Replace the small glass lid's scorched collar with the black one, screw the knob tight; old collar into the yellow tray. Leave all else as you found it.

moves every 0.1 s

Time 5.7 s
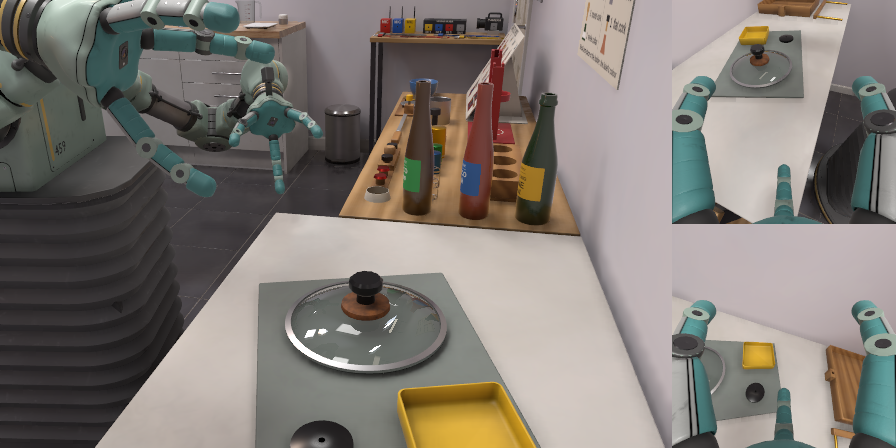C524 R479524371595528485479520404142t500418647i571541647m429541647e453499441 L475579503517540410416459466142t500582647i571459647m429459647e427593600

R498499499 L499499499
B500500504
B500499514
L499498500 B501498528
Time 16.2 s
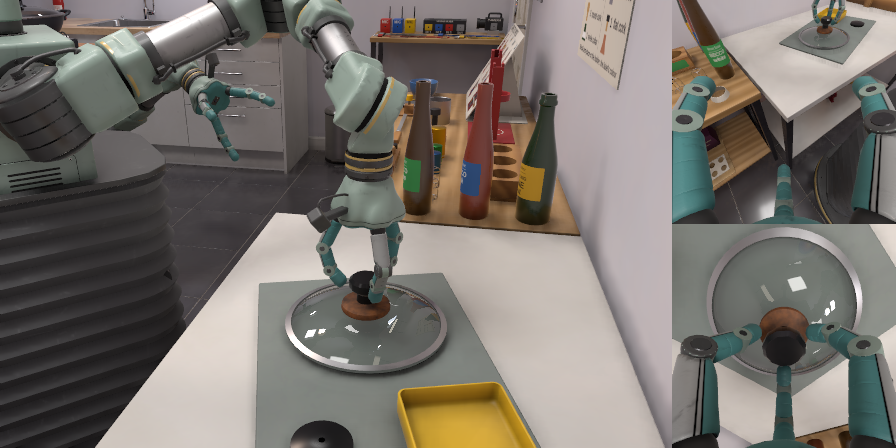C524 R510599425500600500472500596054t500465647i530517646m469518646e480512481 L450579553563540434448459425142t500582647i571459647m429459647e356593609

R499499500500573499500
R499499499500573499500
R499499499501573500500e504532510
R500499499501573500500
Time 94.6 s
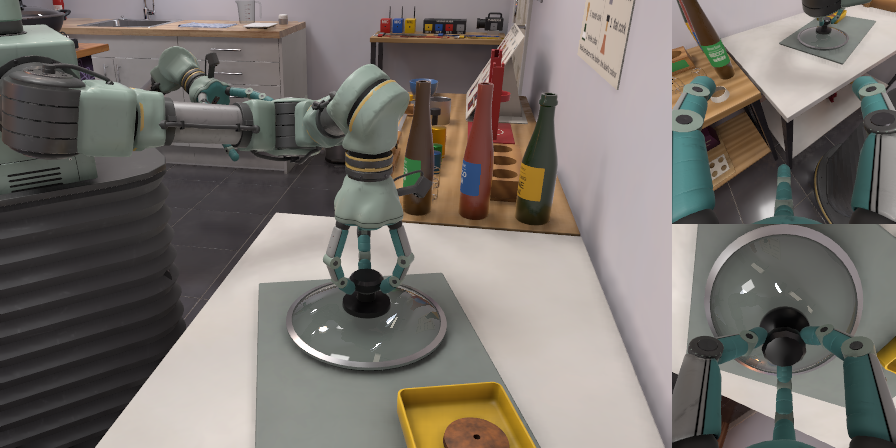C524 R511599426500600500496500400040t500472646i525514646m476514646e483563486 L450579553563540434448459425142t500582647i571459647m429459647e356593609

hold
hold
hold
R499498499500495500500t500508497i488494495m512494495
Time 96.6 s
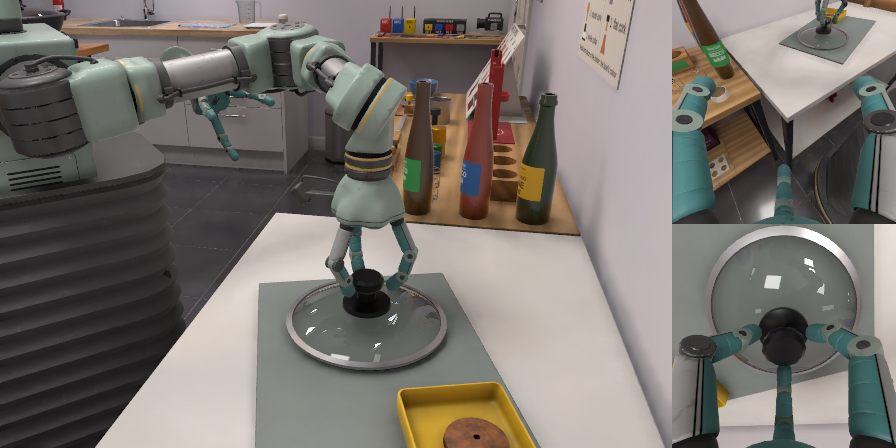C524 R511599426500600500563500578053t500465646i530517646m470517646e482533489 L450579553563540434448459425142t500582647i571459647m429459647e356593608

R499499499500432500500
R499498499499432500500
R500499499499432500500e497471492
R500499499500432500500
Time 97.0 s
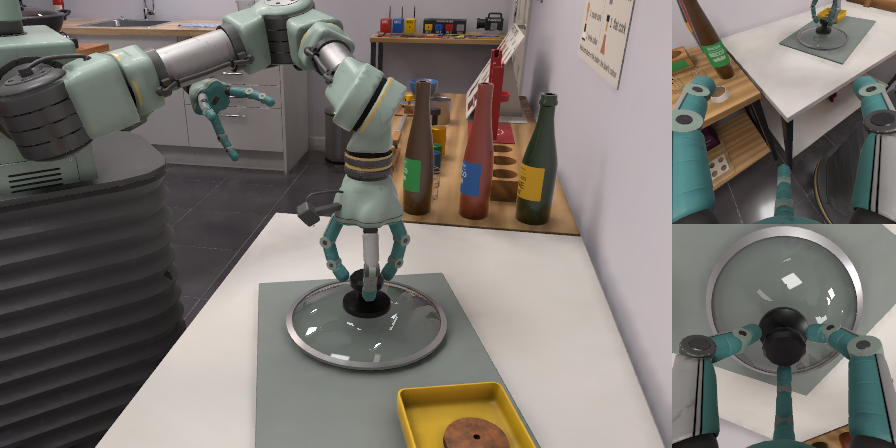C524 R511599426500600500496500600053t500465646i530517646m470517646e481522487 L450579553563540434448458425142t500582647i571459647m429459647e356593609

R500499499500432500500
R499499499500431500500
R499499500500431500500
R499499499500432500500e497472482
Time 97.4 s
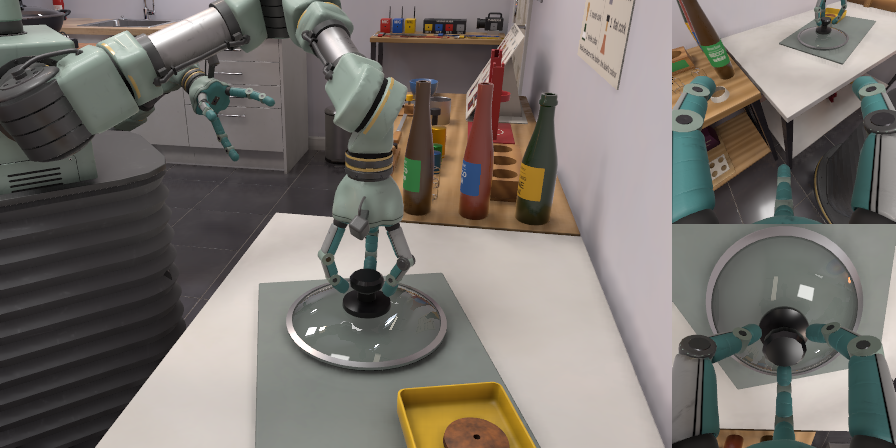C524 R511599426500600500423500564053t500465646i530517646m470518646e480512482 L450579553563540434448459425142t500582647i571459647m429459647e356593609

R499499499500432500500
R499499499500432500500
R499499499500433500500
R499498499500440500500
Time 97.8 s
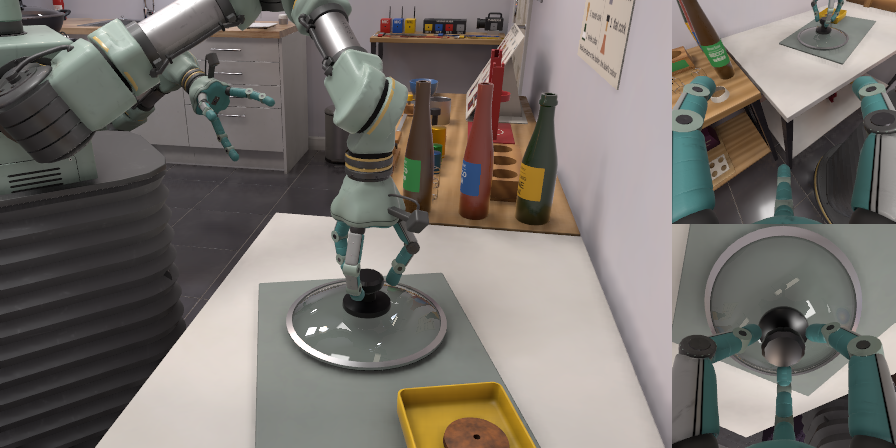C524 R511599426500600500401500487053t500465646i530517646m470518647e478501475 L450579553563540434448458425142t500582647i571459647m429459647e356593609

R500498500500450500500
R499499500500468500500
hold
R499499499
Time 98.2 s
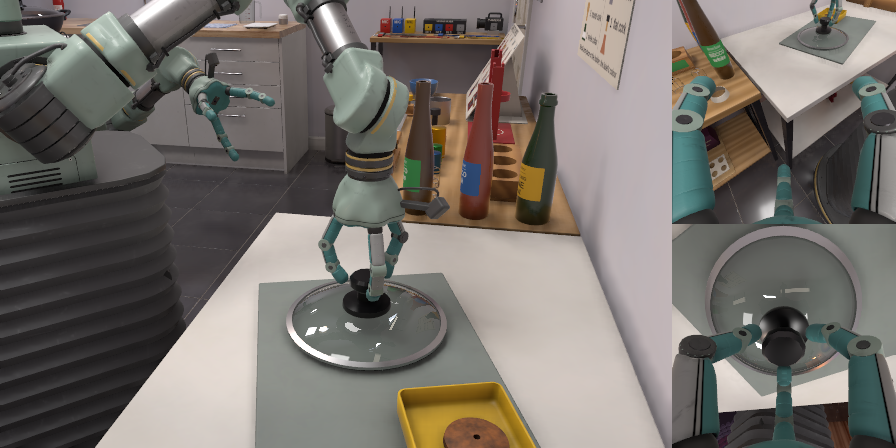C524 R511599426500600500423500436053t500465646i530517646m470517646e477496469 L450579553563540434448459425142t500582647i571459647m429459647e356593609

hold
hold
R499499500500502500500t500503500i497498500m503498500
R499499500500504500500t500510500i491495500m509495500
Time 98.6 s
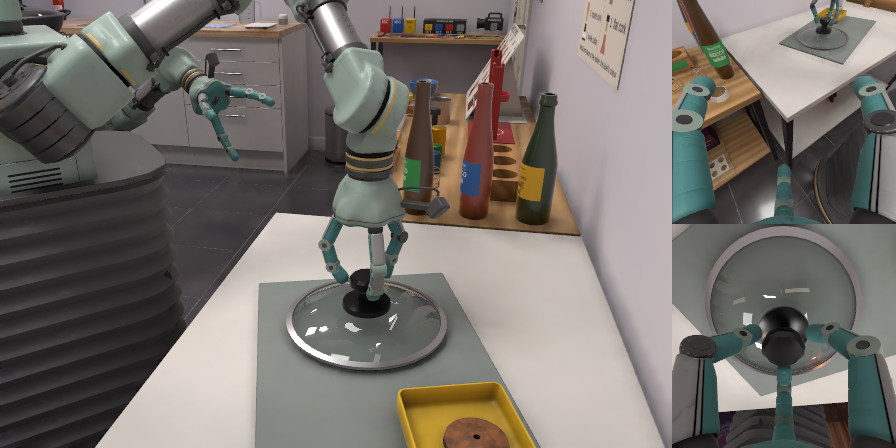C524 R511599426500600500423500436050t500467646i529516646m471517647e477496469 L450579553563540434448458425142t500582647i571459647m429459647e356593609

R500499500500511500500t500505499i493496498m507496498
R500498500500520500500t500501500i499499500m502499500
R500499500500537500500t500504499i494497498m506496498
R499500500500553499500t500514496i482490493m518489493e504523522
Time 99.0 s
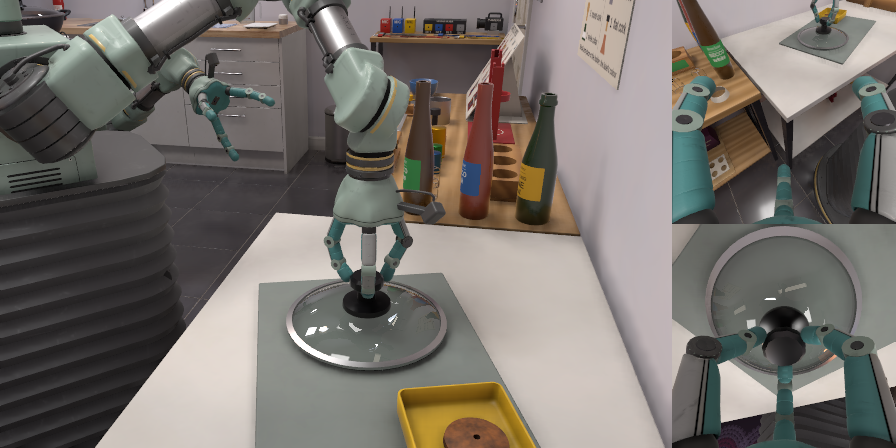C524 R511599426499600500408500461041t500472646i525513646m476516646e478499472 L450579553563540434448459425142t500582647i571459647m429459647e356593609

R499500500500563499500t500522491i472485485m528483484
R499500500500567499500t500522490i472484484m529482483
R500500500500567500500m527482483
R500500500500568500500i471485484m527482484
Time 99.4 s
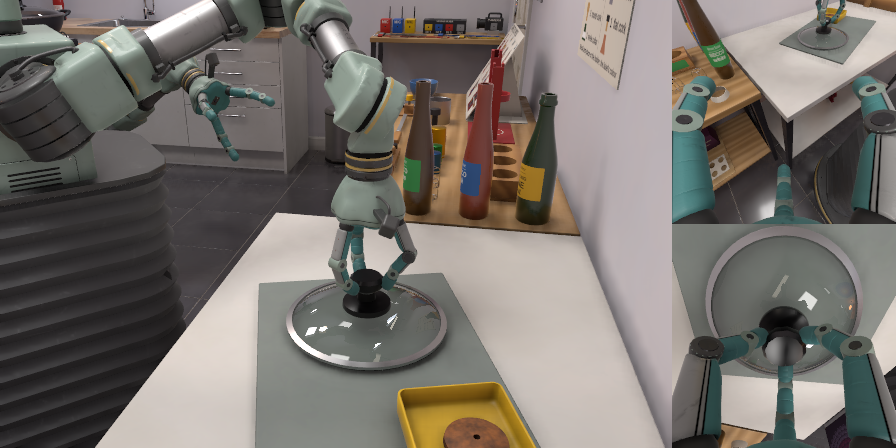C524 R511599426500600500405500530038t500473645i524512646m477515646e479508480 L450579553563540434448459425142t500582647i571459647m429459647e356593609

R500499500500568500500i471486484e504531516
R500499500500568500500
R500499500500567500500
R499500500500567500500
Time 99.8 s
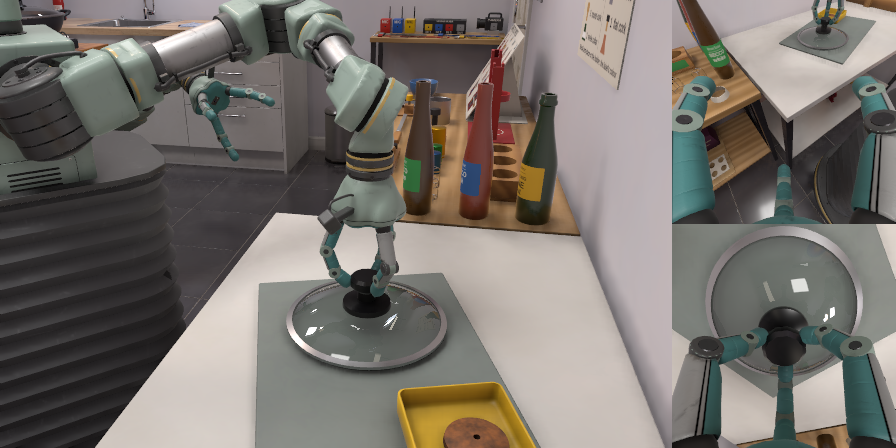C524 R511599426500600500457500590038t500473645i524512646m478515646e480519486 L450579553563540434448459425142t500582647i571459647m429459647e356593609

R499500500500567499500e503531509
R499501499500568499500
R499502499500568499500
R500502499500566500500
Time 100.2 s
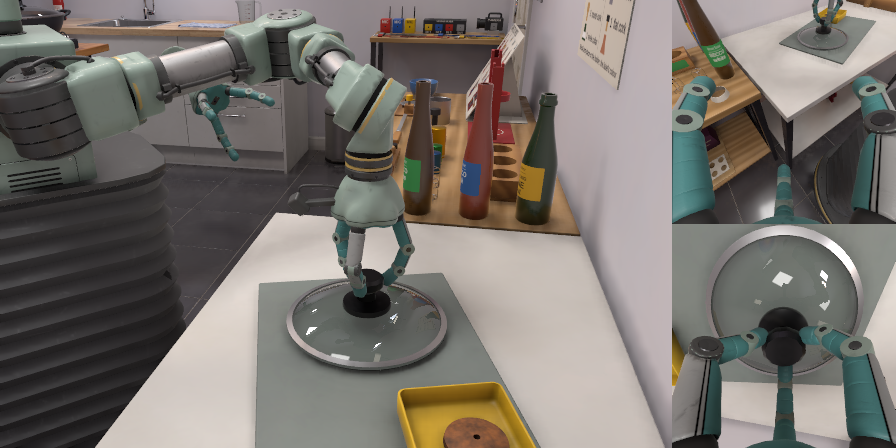C524 R511599426500600500546500589038t500473645i524512645m477515646e481529489 L450579553563540434448459425142t500582647i571459647m429459647e356593609

R500503499501559500500e502527504
R500503499501551500500
R499503499500545500500
R499504499500543500500
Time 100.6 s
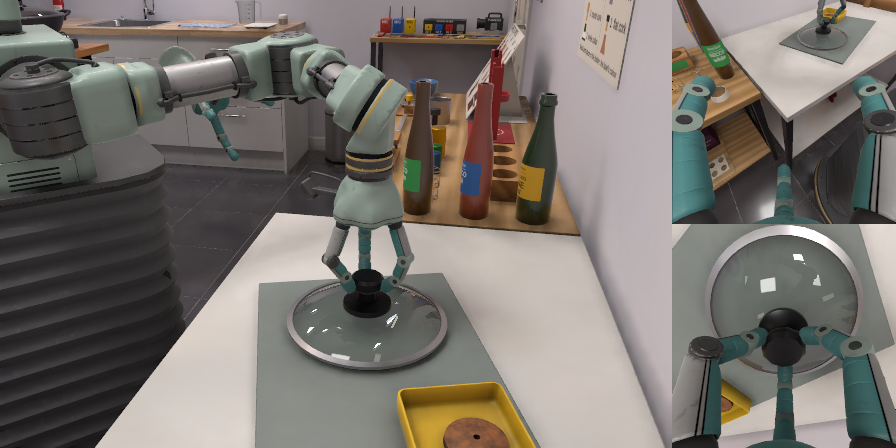C524 R511599427500600500589500545038t500473645i524512645m477515646e482538490 L450579553564540434448459425142t500582647i571459647m429459647e356593609

R499504499500543500500
R499505499501543500500
R499505499501543500500
R499505499500542500500e500521500
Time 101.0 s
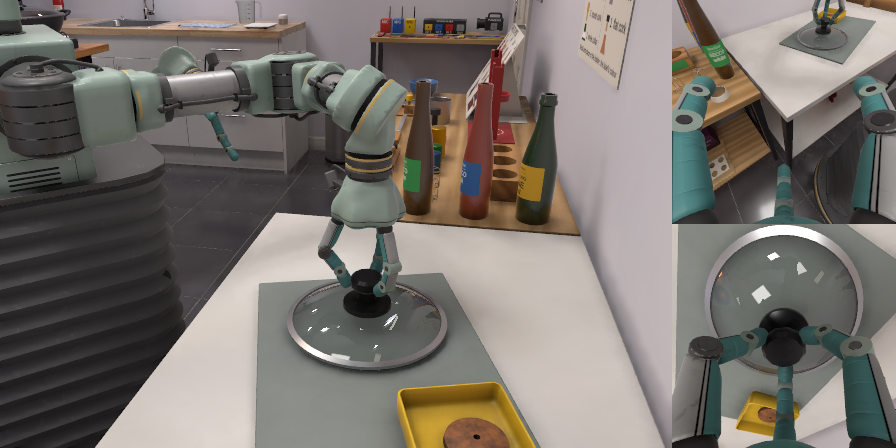C524 R511600427500600500600500501038t500473645i524512645m477515646e482545490 L450579553563540434448459425142t500582647i571459647m429459647e356593609

R499505499500543500500e500520499
R499505499500543500500i471488485
R499505499501543500500
R500505499501543500500i470489485m525480485
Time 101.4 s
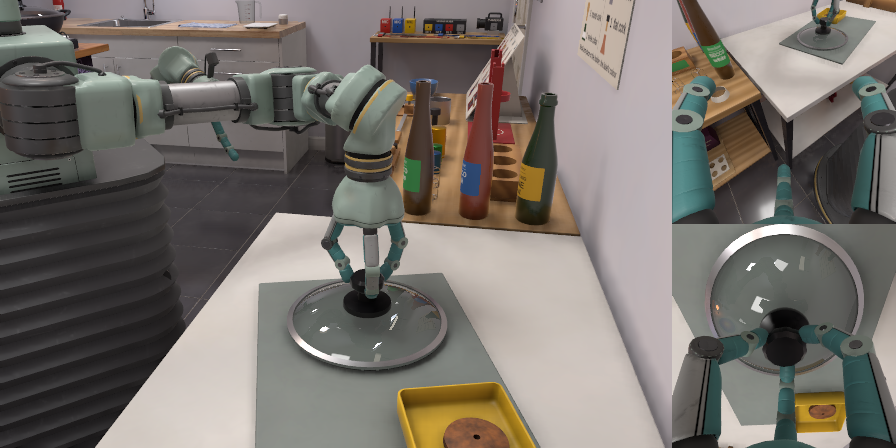C524 R511600426500600500585500447038t500473645i526511645m479517645e482550489 L450579553563540434448459425142t500582647i571459647m429459647e357593609

R500505499500544500500
R500505499500542500500i468490485m522477485
R500505500500535500500i467492485
R501505500501526500500
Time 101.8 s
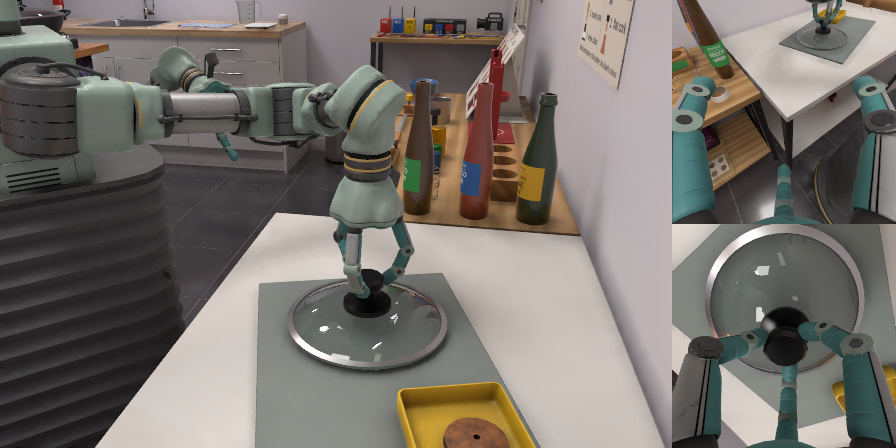C524 R511600427501600500553499415038t500473645i526508645m481520645e482556488 L450579553563540434448458425142t500582647i571459647m429459647e356593609

R500500499500499500500i465494484m519474485
Ri467497485m520471485
hold
hold
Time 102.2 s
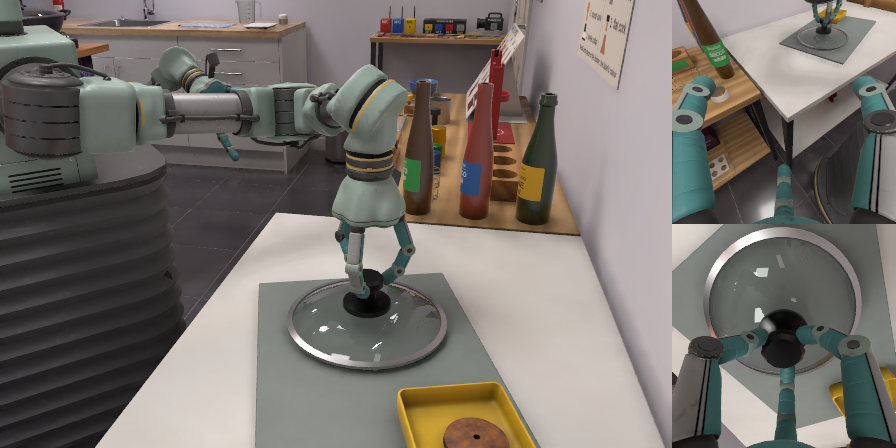C524 R511600427501600499558499418038t500473645i523509645m477518646e482556489 L450579554563540434448458425142t500582647i571459647m429459647e356593609

Ri469497486m523472484
hold
R498501497
R498503497501503501500i468498485m522471483
R498504497501505501500
R497505497501508500500
